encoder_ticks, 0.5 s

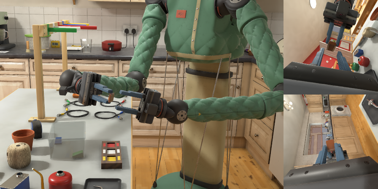R joints 37 -12 -5 68 -105 75 7, 938 165 246, 12 99 -7, 17 -9 -98, 25. L joints 29 39 -42 93 49 14 90, 918 210 235, 81 -52 26, 21 -17 -96, 42. Torso joints 814. Camera 1693 886 529, -77 -59 -26, -61 79 2
2473,1916,1986,2821,858,2903,2127,25,2379,2495,1575,3107,2601,2205,3072,42,814

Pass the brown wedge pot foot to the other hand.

2464,1971,1908,2898,773,2924,2120,0,2297,2558,1602,3172,2613,2241,3065,42,814
